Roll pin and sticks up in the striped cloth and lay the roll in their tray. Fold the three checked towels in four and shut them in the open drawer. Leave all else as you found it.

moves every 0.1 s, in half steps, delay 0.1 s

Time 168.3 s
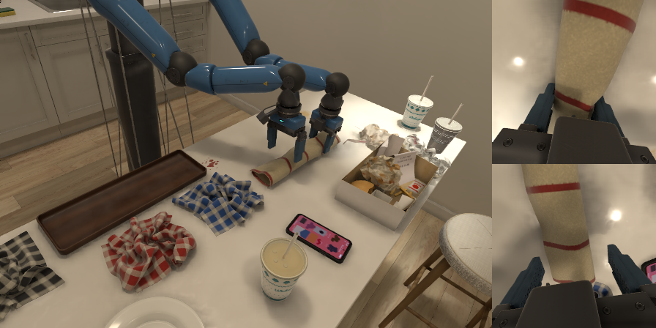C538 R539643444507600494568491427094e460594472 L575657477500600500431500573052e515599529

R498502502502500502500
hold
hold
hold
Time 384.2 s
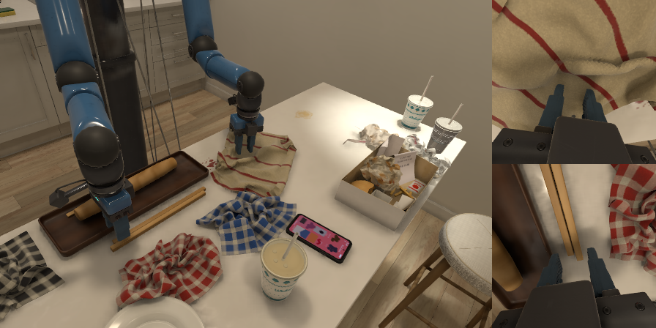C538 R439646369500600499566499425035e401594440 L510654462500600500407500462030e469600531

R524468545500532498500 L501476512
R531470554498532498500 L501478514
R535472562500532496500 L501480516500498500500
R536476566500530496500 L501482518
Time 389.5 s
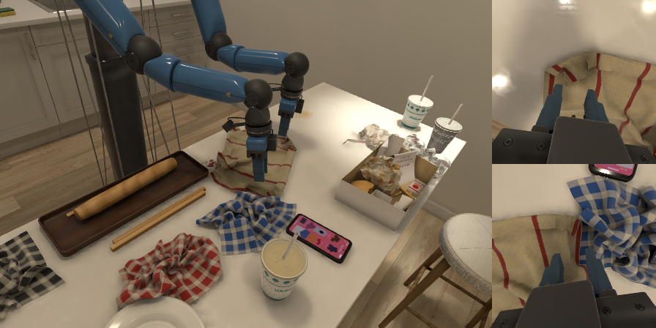C538 R521645419515598486476490403035e438580456 L543646481500600500474500403034e483597532

L502512500
L504518500
L504520498
L506520498
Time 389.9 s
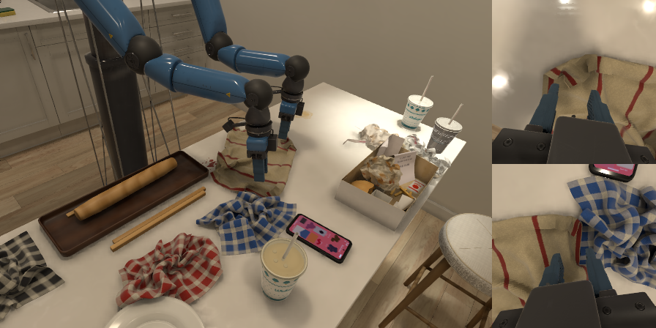C538 R521645419515598486476490403035e438580456 L544650481500600500474500403044e483596532

L506520498
L504514500
L502508500
hold
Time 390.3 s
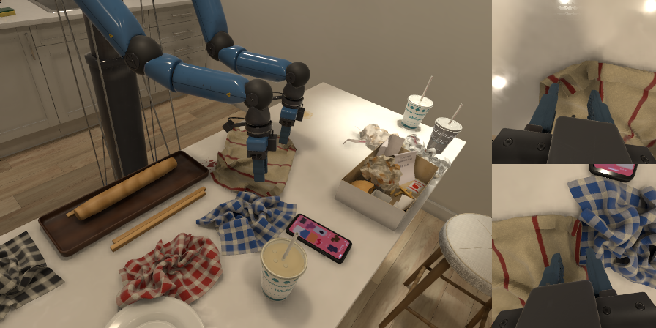C538 R522645419515598486476490403035e438580456 L545653480500600500474500403044e484596532

hold
hold
L498502500
L498506500
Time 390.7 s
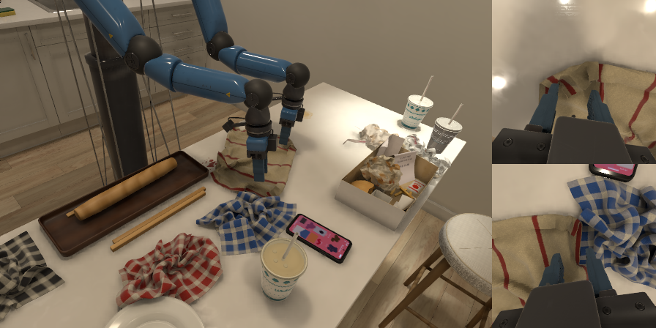C538 R521645419515598486476490403035e438580456 L545654480500600500474500403044e484596532

L498510500
L498512500
L498514500
L498514500
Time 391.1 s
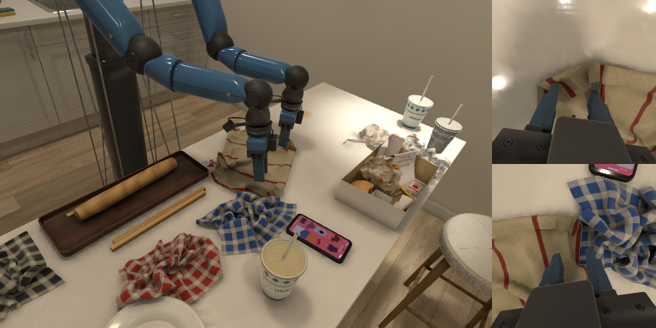C538 R521645419515598486476490403035e438580456 L545657480500600500474500403044e484596532

L498510500
L498506500
L498504502
hold
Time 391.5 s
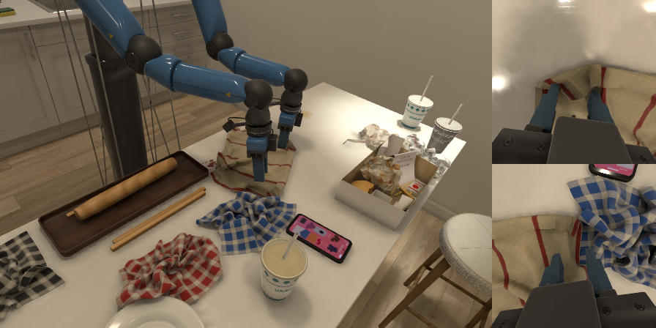C538 R521645419515598486476490403035e438580456 L544658480500600500474500403044e483596532

hold
hold
hold
L500500500500500500490
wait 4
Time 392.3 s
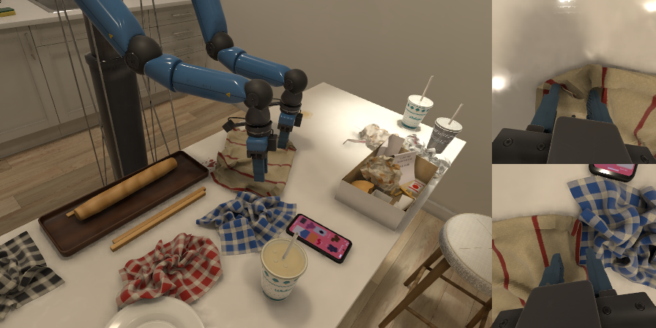C538 R521645419515598486476490403035e438580456 L544659480500600500474500403034e483596532

hold
L498498500500500500490
L498498500500500500490
L500500500
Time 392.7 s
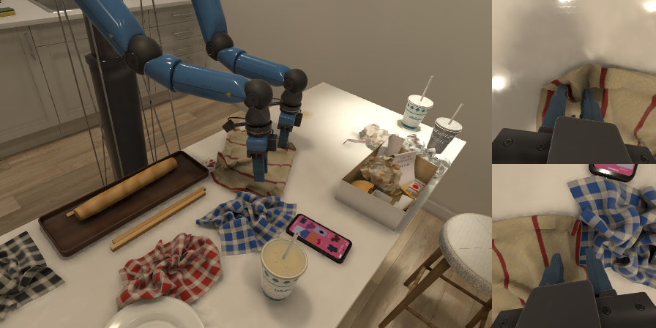C538 R521645419515598486476490403035e438580456 L544658480500600500474500403024e483596532

hold
L500500500500500500490
L500500500500500500490
L500500500500500500504
hold
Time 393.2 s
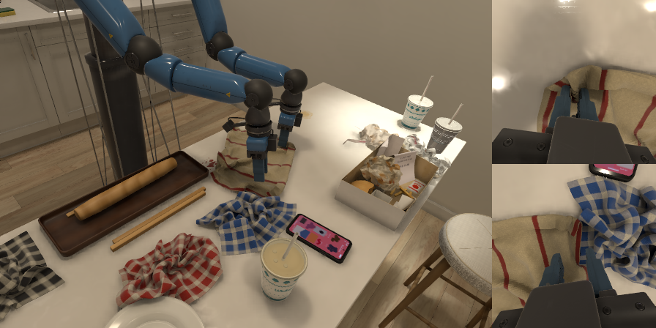C538 R521645419515598486476490403035e438580456 L544659480500600500474500403014e483596532

L498498500500500500492
L498498500500500500491
hold
L500500500
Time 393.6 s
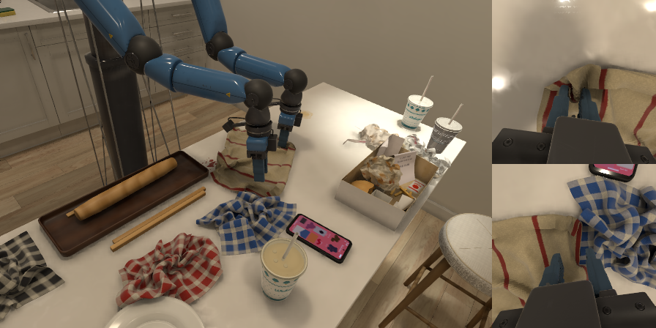C538 R521645419515598486476490403035e438580456 L544658480500600500474500403010e483596532

hold
hold
L500500500500500500495
hold
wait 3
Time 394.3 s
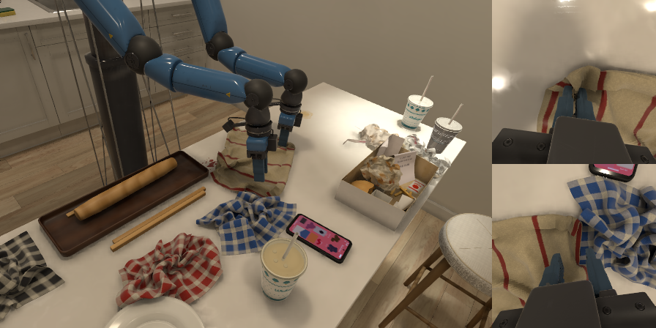C538 R521645419515598486476490403035e438580456 L544659480500600500474500403003e483596532

hold
hold
L500498500500500500490
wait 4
L502492500
L504480502
L510472501
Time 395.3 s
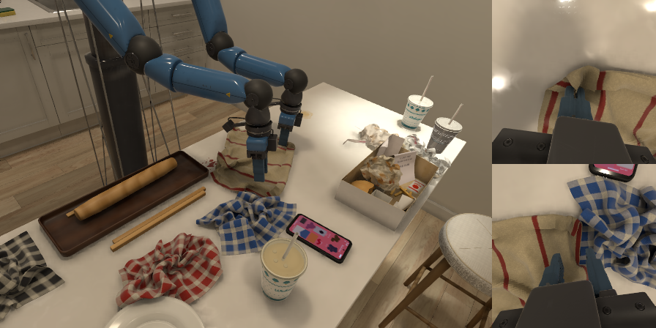C538 R521645419515598486476490403035e438580456 L545658480500600500474500403003e484596532

L514468501
L518472503
L522480503500502500500
L526488503500504500500
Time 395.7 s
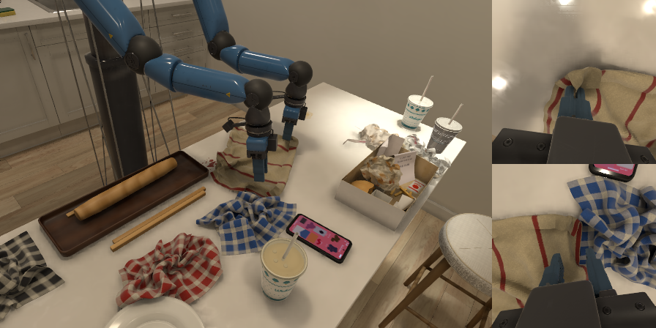C538 R521645419515598486476490403035e438580456 L548652480500600500474500403003e486595531

L530490504500504500500
L534492506500504500500
L538492506500504498500
L532494504500504498500
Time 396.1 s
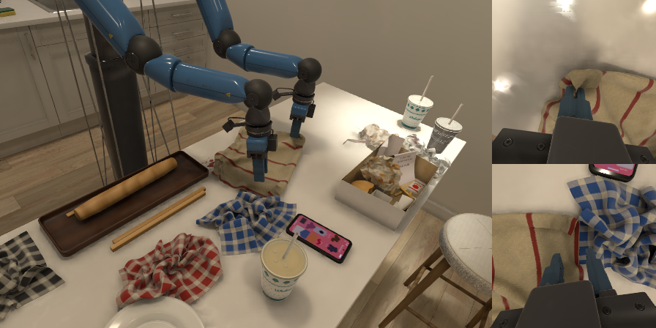C538 R521645419515598486476490403035e438580456 L555649482500600500471500404003e492592529

L524496505
L514498503500502500500
hold
hold
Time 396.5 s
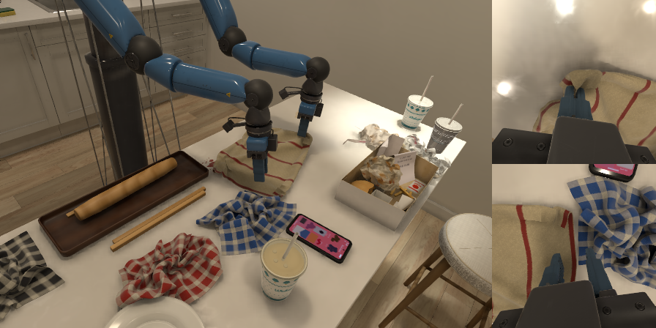C538 R521645419515598486476490403035e438580456 L560649482500600500469500405003e495590528

L498500500
hold
hold
R494494504500504498500 L498482498498504496500
R488488509500510496500 L498462494494508494500
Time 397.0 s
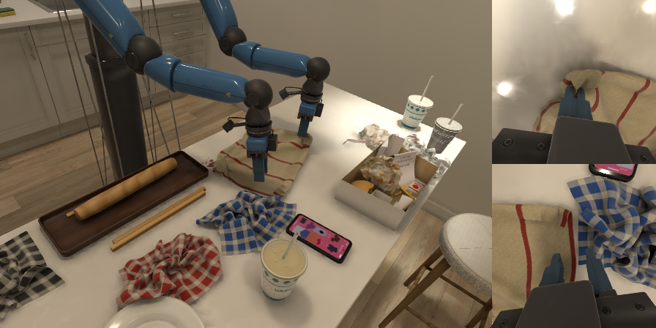C538 R521644419515598486475490404035e437581456 L560647482501600499468500405003e494590529

R479482515500514496500 L496440492491510490500
R475478517502518494500 L493424490489514487500
R475480517502520494500 L493416488489516485500
R477484517504518494500 L495416488489516485500
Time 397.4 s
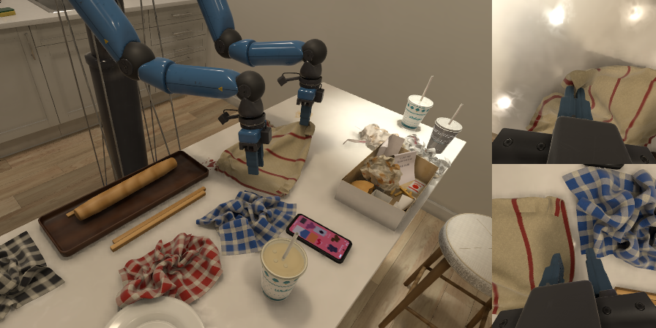C538 R516640422518597484462492408035e431587459 L559632480510599491458496409003e490593531

R481486519508516492500 L497416488487514485500
R483488519510516491500 L497418488487510483500
R483488519510516491500 L495418488485508481500
R483488519510516491500 L495416488483506481500
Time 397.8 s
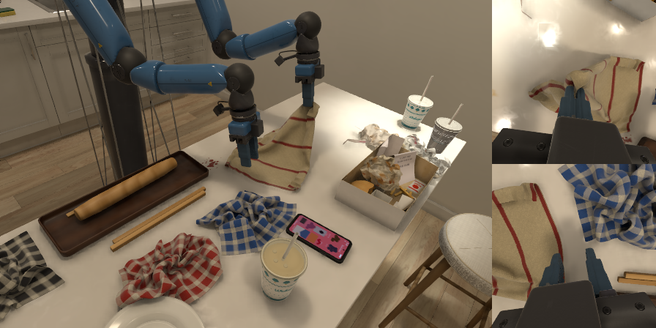C538 R512637427522597488451500413035e425592462 L558613477522595480450493414003e488594531

R483490519509516489500 L495414488483504481500
R485490517509516489500 L493414488485504479500
R485492517512516491500 L493416490485506479500
R487494515512514491500 L495418490483506481500
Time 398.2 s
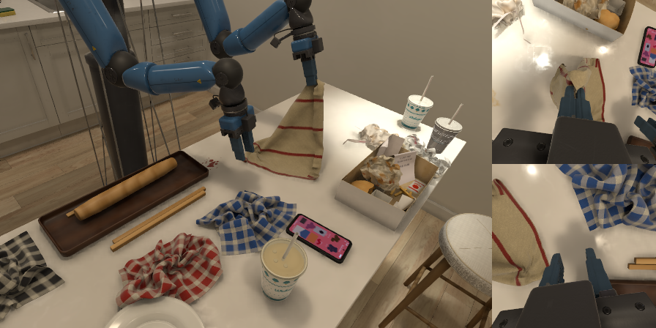C538 R509635430528596492441511420035e419595463 L557594475536587467446491416003e487595531

R491496511508512492500 L498432492485504485500
R494498508506508496500 L498452496491502488500
R498498506504504498500 L498476498496502494500
hold
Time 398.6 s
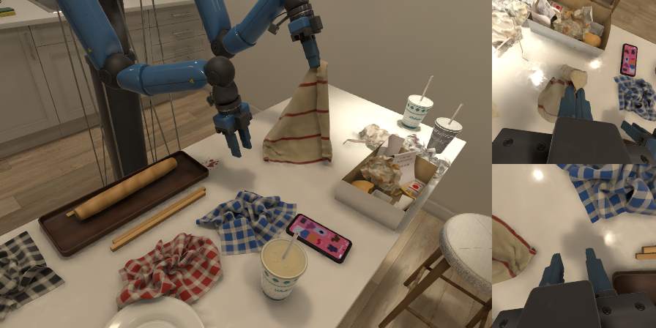C538 R507634432532595495436517425035e416597464 L556583474543581460443490418003e488594530

hold
L500500500
hold
hold
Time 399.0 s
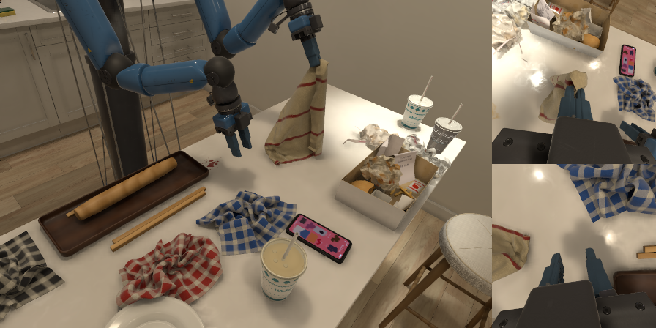C538 R507634432532595495436517425035e416597464 L556583474543581460443490418003e488594531

hold
hold
hold
hold
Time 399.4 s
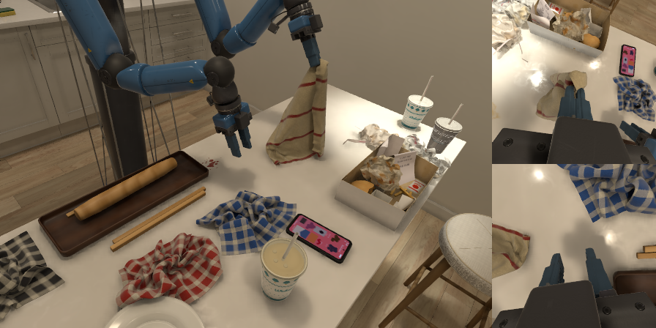C538 R507634432532595495436517425035e416597464 L556583474543581460443490418003e488594531

hold
hold
hold
hold
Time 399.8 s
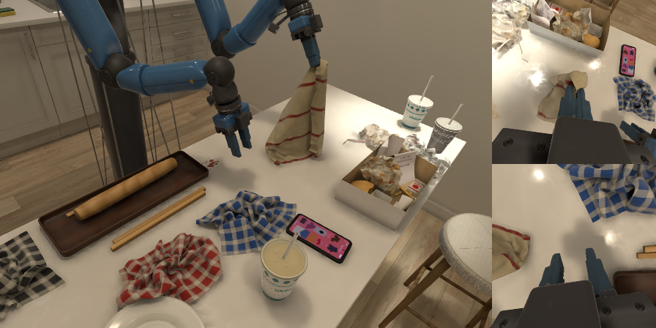C538 R507634432532595495436517425035e416597464 L556583474543581460443490418003e488594531

hold
hold
hold
hold
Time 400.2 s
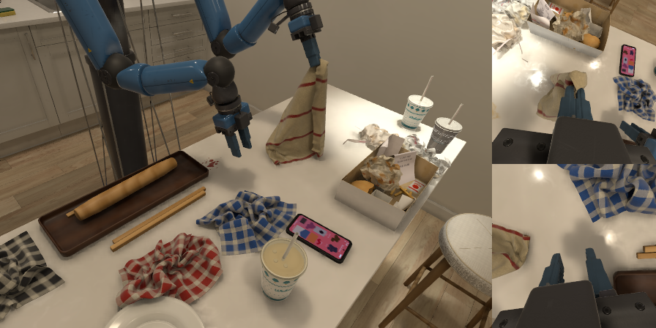C538 R507634432532595495436517425035e416597464 L556583474543581460443490418003e488594531

hold
hold
hold
hold
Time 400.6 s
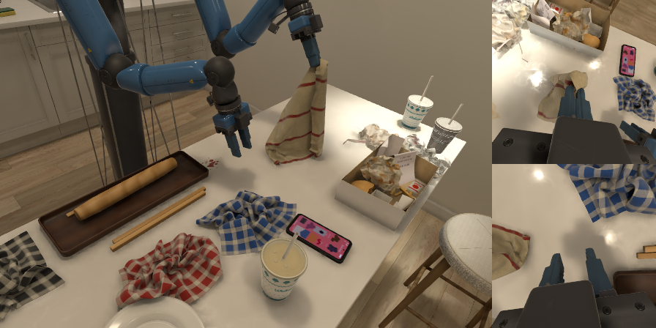C538 R507634432532595495436517425035e416597464 L556583474543581460443490418003e488594531

hold
hold
R502500502498494498500
R504500504496488496500
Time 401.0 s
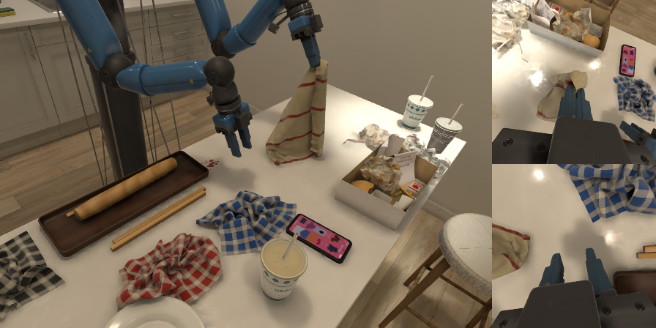C538 R508635432532594495438517424035e416597464 L556583474543581460443490418003e488594531

R506500508496480494500
R511500509494474494500
R510500507494472492500
R513500509494470492500
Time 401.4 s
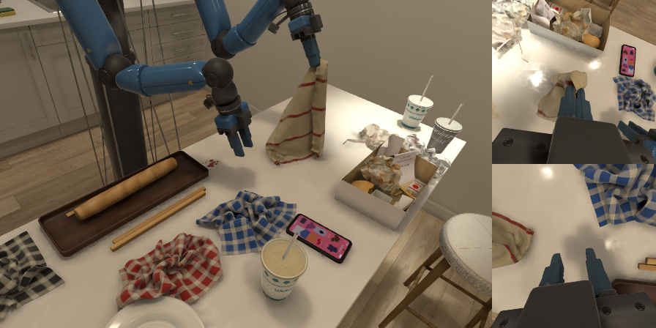C538 R510635434537593497453516413035e415597465 L556583474543581460443490418003e488594531

R511502509494470492500
R511500511494472492500
R511502509494472492500
R511502509494470492500
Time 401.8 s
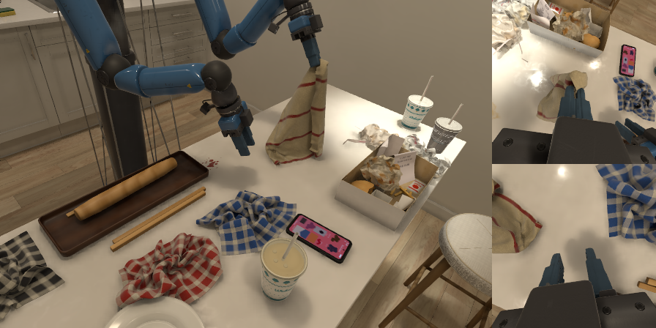C538 R512635436543590501475513404035e414598465 L556583474543581460443490418003e488594531

R511502509494472492500
R511500509494472492500
R511500509494472492500
R509500512494472492500
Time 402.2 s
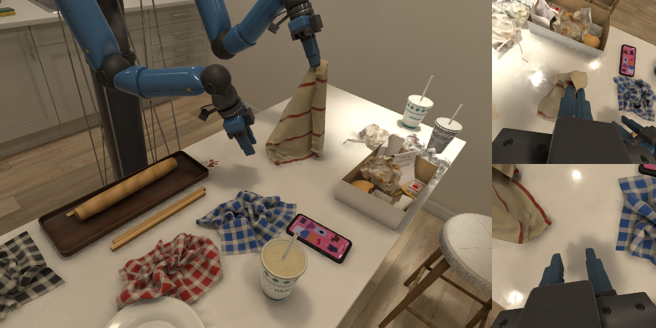C538 R515636438547588507497509400035e414598464 L556583474543581460443490418003e488594531

R509502512494472492500
R511502509494470492500
R511500509494470492500
R509500510494472494500
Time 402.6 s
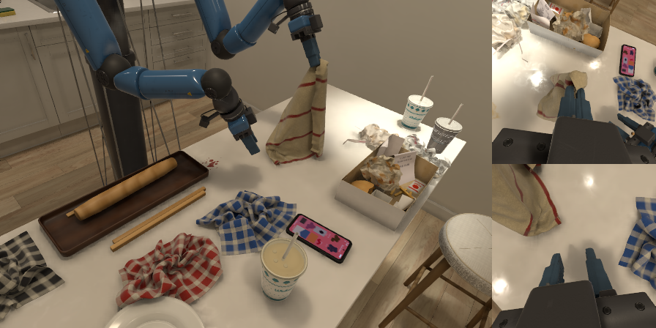C538 R517636441550586514520504402035e415597464 L556583474543581460443490418003e488594531

R507500510494478494500
R504500508496484496500
R502500504
hold
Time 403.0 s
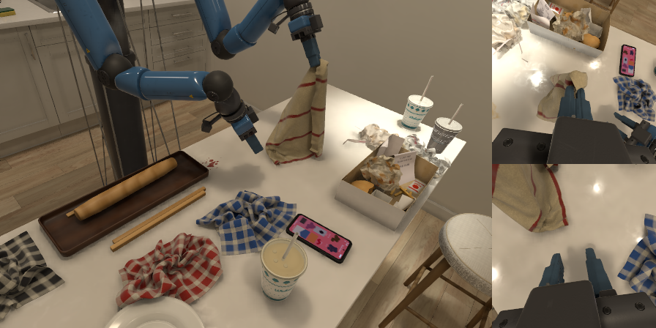C538 R518636442550585517532500405035e416597463 L556583474543581460443490418003e488594531

hold
hold
R500500500500500498540
R504494496502498494540
R509488489505498488540
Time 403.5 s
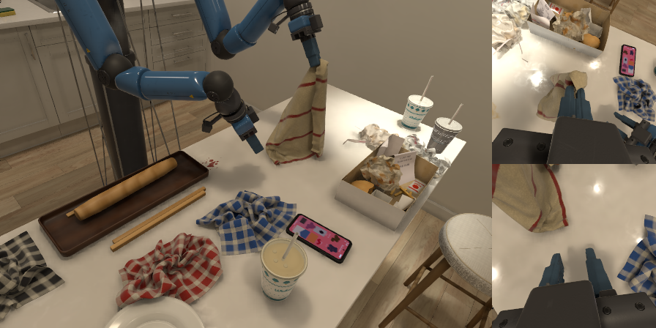C538 R518636442551584517532500405035e415597463 L556583474543581460443490418003e488594531

R515482481507498482540
R519478475509498477540
R521474475511496475540
R521474475511496473540
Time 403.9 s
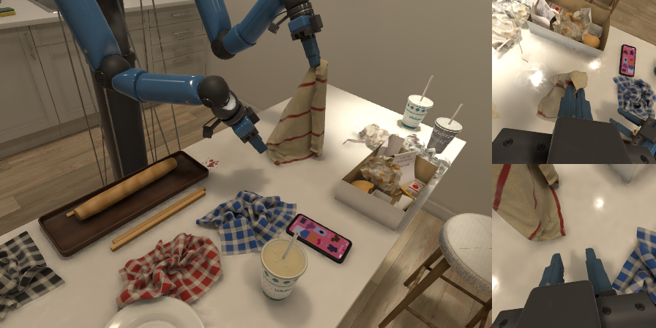C538 R522632438562575523534501406035e415596460 L556583474543581460443490418003e488594531

R521474475509496473540
R521474475509496475536
R521472473509498475500
R519474475509498475500
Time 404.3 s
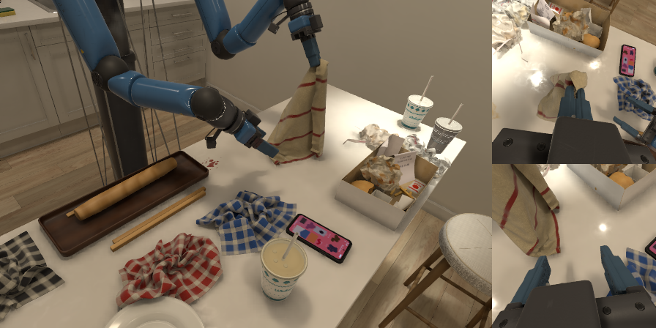C538 R527626432574560530537501407088e415595456 L556583474543581460443490418003e488594531

R513480481509496479500
R509484485505498484500
R506490492
R502498498502500498500
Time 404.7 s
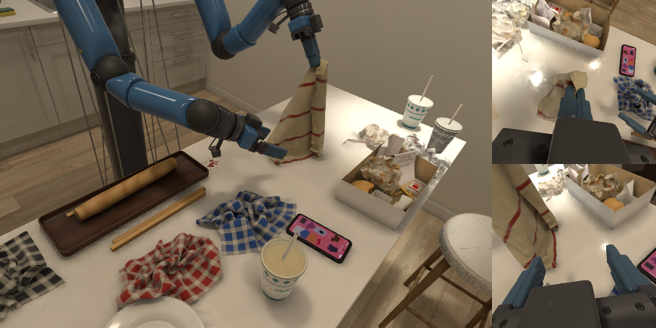C538 R530622428581547534539500408090e416594453 L556584474543581460443490418003e488594531

hold
hold
hold
R498502504498504504460 L504510504502500502500
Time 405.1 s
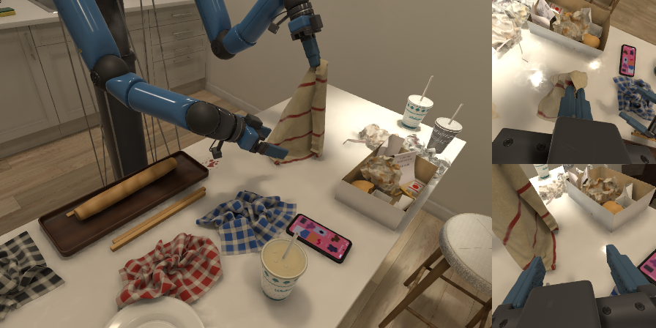C538 R530622428581547535539500408090e416594453 L556583474543581460443490418003e488594531

R496506508499510510500 L508522508504502504500
R495508512497516518500 L515534513506502506500
R495510516497520522500 L519542519508502508500
R495512516497522524500 L521546521509502510500
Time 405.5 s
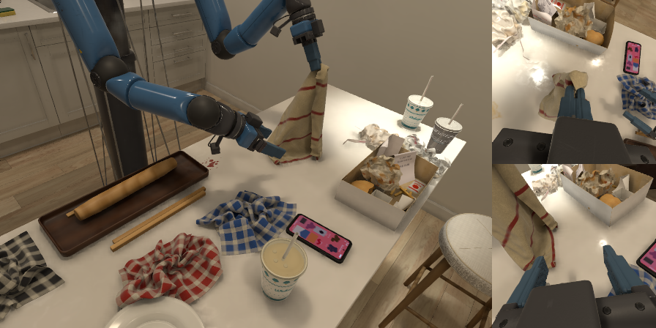C538 R529624430579555526530502405068e415596457 L559589476539584463443491419003e488594532

R495514516497522524500 L521548521509500510500
R495512518497522524500 L521548519510500507500
R493514518497522524500 L519548521510502507500
R493512518495522524500 L519548521511502509500
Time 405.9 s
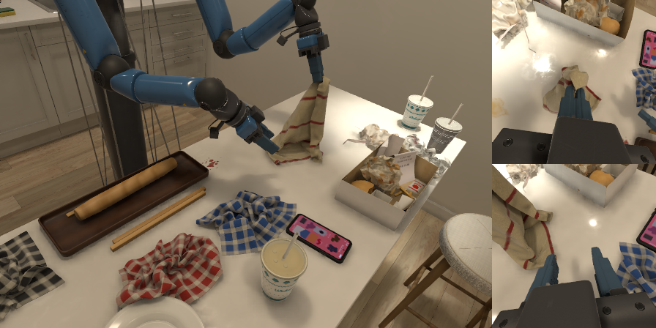C538 R528627434571569512513504401050e415597462 L563600480533589469443493418003e490594534

R495512518495524524500 L519548523511502509500
R495512518497524524500 L521548525508502508500
R495512520497522524484 L521548525508500508500
R495512520499520522500 L519550525509500510500
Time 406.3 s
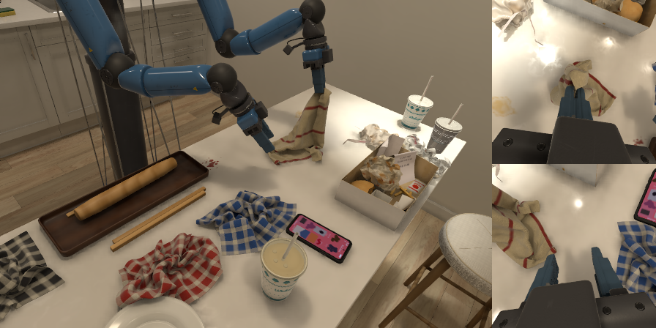C538 R526630437558582499495502400050e419596465 L568611485526593475442494419003e492594535

R495512520501520522500 L519550525508502508500
R495512522503520522500 L519548525508502506500
R497512524505520520500 L521548527506502506500
R497512526507518520500 L521550527506502506500
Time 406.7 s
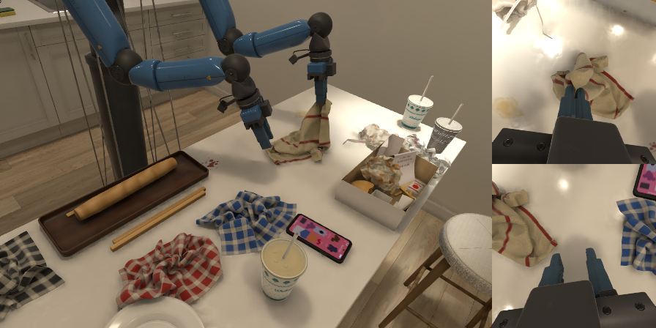C538 R526633442543590492479501402034e425593467 L572623491520596481442496419003e494593537

R500512528507518520500 L522550529506504504500
R500512528507518520500 L522550529504504504500
R498512528507518518500 L520550529504502504500
R500512528507520518500 L522550531506502506500
